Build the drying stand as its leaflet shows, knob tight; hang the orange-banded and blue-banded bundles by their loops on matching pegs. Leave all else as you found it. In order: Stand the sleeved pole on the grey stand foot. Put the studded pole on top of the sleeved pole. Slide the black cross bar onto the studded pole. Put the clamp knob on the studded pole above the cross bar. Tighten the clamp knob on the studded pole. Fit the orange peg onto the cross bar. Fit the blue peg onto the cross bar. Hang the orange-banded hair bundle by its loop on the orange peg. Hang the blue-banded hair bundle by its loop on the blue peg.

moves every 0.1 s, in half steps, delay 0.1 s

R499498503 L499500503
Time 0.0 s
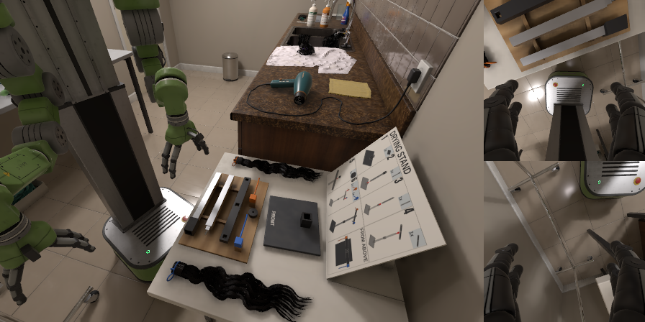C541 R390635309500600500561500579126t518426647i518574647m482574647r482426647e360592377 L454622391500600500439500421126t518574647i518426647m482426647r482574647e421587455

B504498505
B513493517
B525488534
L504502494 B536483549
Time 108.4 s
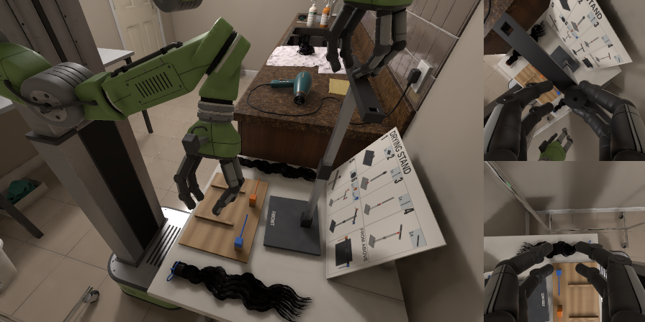C541 R485582316489591459404500527032t518476646i518524647m482524647r482476647e417545349 L552534356501600502553501415031t520525647i518479646m482479647r482517646e491495399

Lt499495499
Lm500501500
L496498502
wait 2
L497500504500496500500
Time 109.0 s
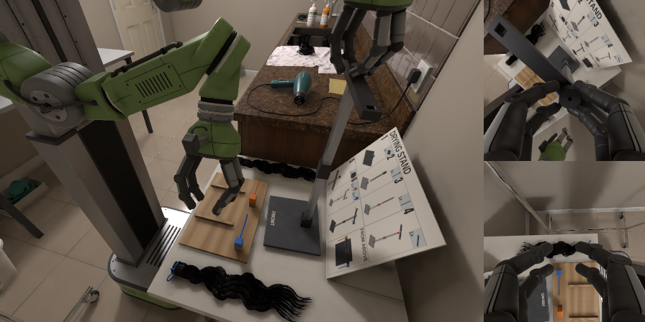C541 R485582316489591459404500527032t518476646i518524647m482524647r482476647e417545349 L552534356501600502553501415019t520520647i518485646m482486646r482512646e491495399

L497500504500480500500
L497498504497466499500r500503501e503500501
L497498504497474499500
L496500505500490500500m500501500r500501500
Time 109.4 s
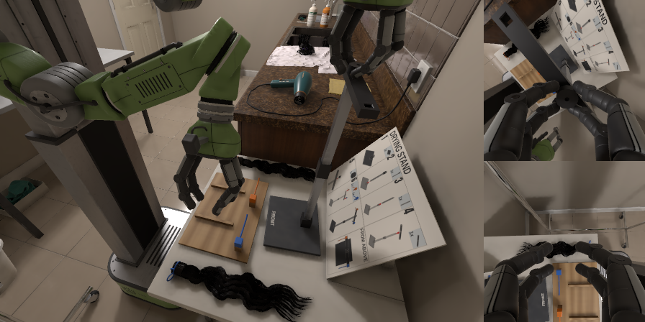C541 R485582316489591459404500527032t518476646i518524647m482524647r482476647e417545349 L552534356501600501566500425018t519519647i518485646m482486646r482513646e491495399

Lt500508500i500488500m500487500r500513500
L496498502
Lt499500500i500497500m500496500r500504500
Lt500501500i500497500m500496500r500504500
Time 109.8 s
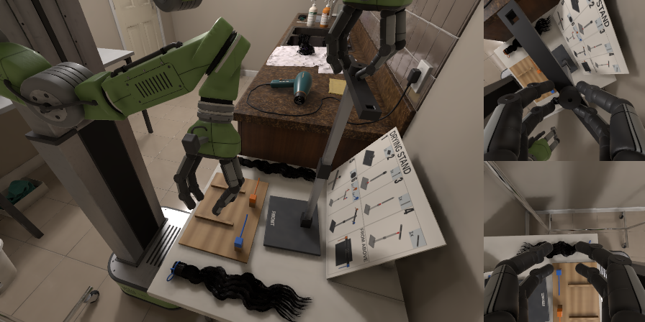C541 R485582316489591459404500527032t518476646i518524647m482524647r482476647e417545349 L552534356501600501568500426033t519525647i518476646m482477646r482524646e491495399

Lt500503500i500496500m500496500r500504500
hold
hold
hold
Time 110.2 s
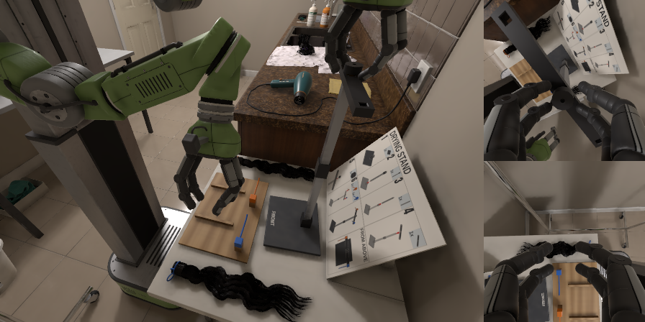C541 R485582316489591459404500527032t518476646i518524647m482524647r482476647e417545349 L552534356501600501568500426038t519527647i518473646m482473646r482527646e491495399

hold
hold
hold
hold
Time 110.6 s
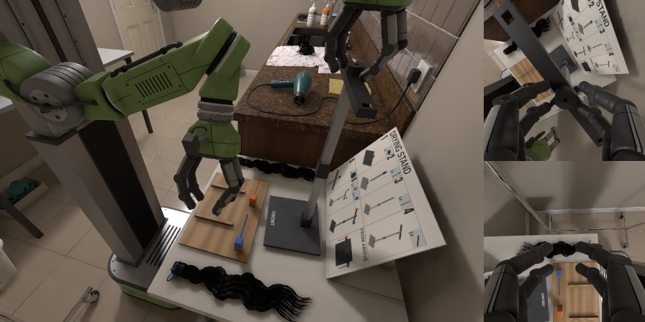C541 R485582316489591459404500527032t518476646i518524647m482524647r482476647e417545349 L552534356501600501568500426040t519528647i518472646m482472647r482528646e491495399

hold
hold
hold
Rt500499500 L490476507498500492500t500501500i500499500m500499500r500501500
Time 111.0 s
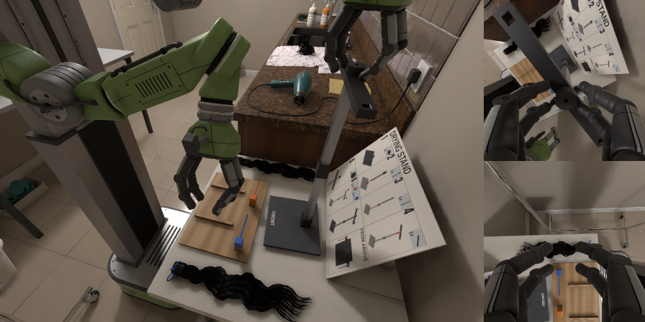C541 R485582316489591459404500527032t518476646i518524647m482524647r482476647e417545349 L552534356501600501568500426040t519528647i518472646m482472647r482528646e491495399

L481456512496500484500t500506500i500494500m500494500r500506500
L460466523494500480500
L441488535494500480500
L432502542497504481500
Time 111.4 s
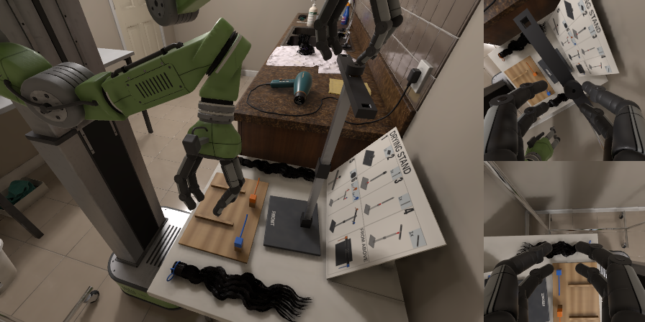C541 R485582316489591459404500527033t518476646i518524647m482524647r482476647e417545349 L547528359513599498567489427049t519533647i518467646m482468647r482532646e485498402

L433524553501510484500
L437546562503518489500
L445562564509522495500
R501504506 L452570563512524498500
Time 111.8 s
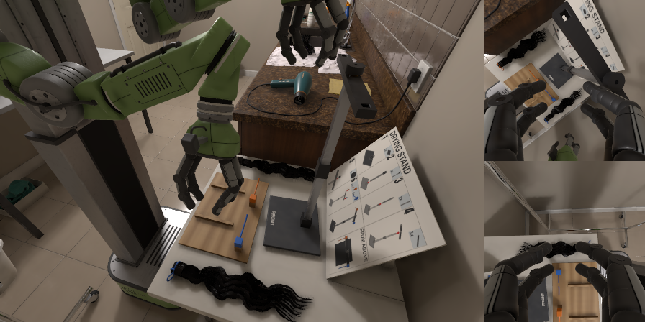C541 R485582316489591459404500528033t518476646i518524647m482524647r482476647e418545349 L533535371525597495558481421051t519534647i518466646m482466646r482534646e468514413

R507520523 L455574561512526498500
R515538542 L455574561510526497500
R523556558 L453574562511526499500
R527566569502500499500 L452574565512526498500
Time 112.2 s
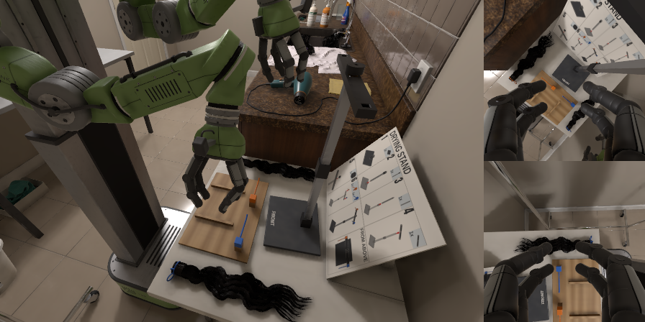C541 R487588322488590459404500528033t518476646i518524647m482524647r482476647e419548350 L523551384527596497541486410051t519534647i518466646m482466646r482534646e455528425

R530570575 L454574564510526497500
R528572576 L453574562510526497500
R530572575 L453574562512526498500
R530572575 L453574562512526498500
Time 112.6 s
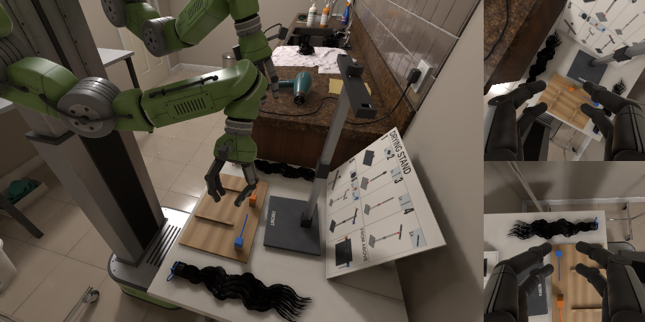C541 R494604339488590459404500528033t518476646i518524647m482524647r482476647e425554353 L514567398530596499522492403051t519534647i518466646m482466646r482534646e440540437

R530572575504498498500 L453574562510526497500
R530570575 L454572560510526497500
R530570575 L454572560510526497500
R529570573 L453572562509526495500
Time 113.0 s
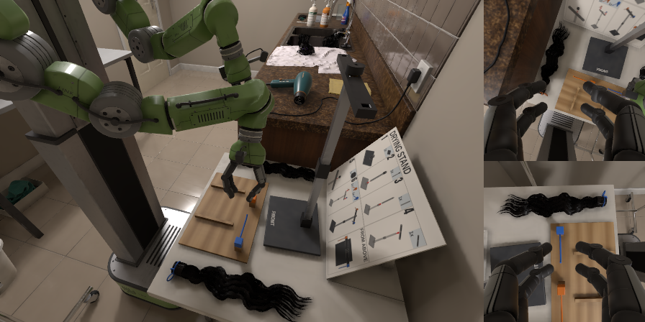C541 R501620355488591460404499527033t518476646i518524647m482524647r482476647e433558359 L504583411532595499502499400051t519534647i518466646m482466646r482534646e424548448

R526566568 L452572560509524495500
R522558561505500497500 L453570558510524497500
R518546547 L459564555510524497500
R513532534 L462556549507520496500
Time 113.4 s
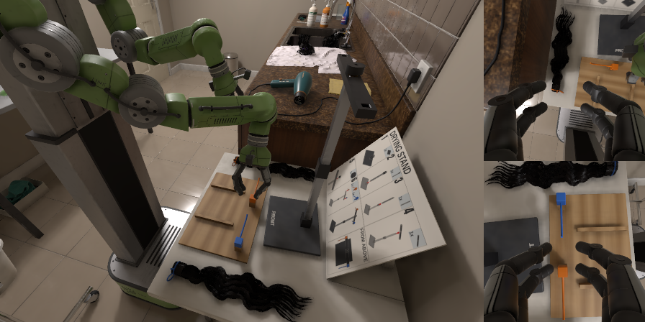C541 R507634369488591460404499527033t518476646i518524647m482524647r482476647e444557367 L495598425534594499482506402051t519534647i518466646m482466646r482534646e406550456

R506516517 L467546537505516497500
L477532525505512497500
L487516514
hold
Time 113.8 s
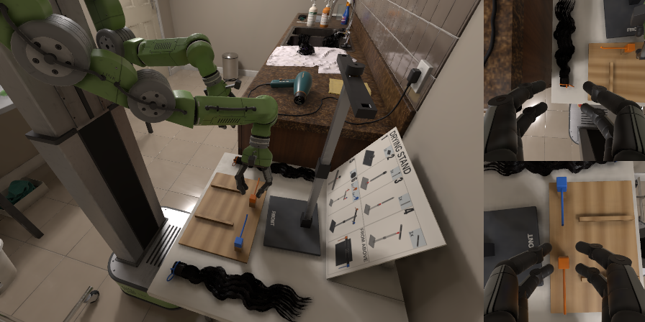C541 R508637373488591461404499527033t518476646i518524647m482524647r482476647e448555370 L489607433536593499472510405051t519534647i518466646m482466646r482534646e394549457

hold
L499498498
hold
R497502499
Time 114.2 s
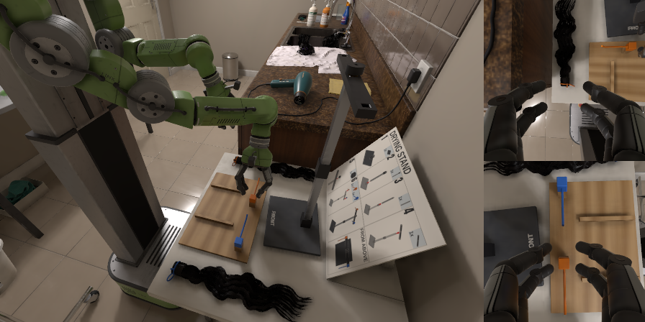C541 R509637373489592462404499527033t518476646i518524647m482524647r482476647e448556369 L489608433536593499472510405051t519534647i518466646m482466646r482534646e393549457

R499514498
R499526498
R498534496
R498538496
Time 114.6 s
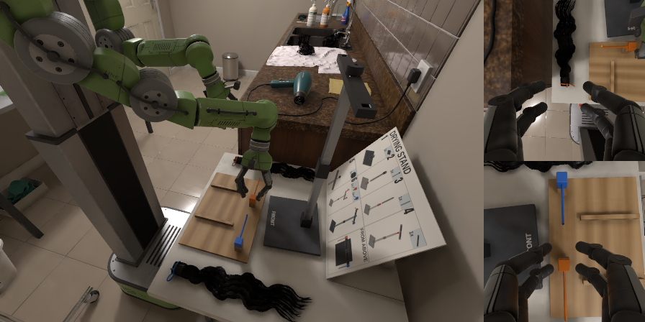C541 R509642372488592461404499527033t518476646i518524647m482524647r482476647e449555370 L489608433536593499472510405051t519534647i518466646m482466646r482534646e393549457

R501532497
R500524500
R497512499501500497500
hold
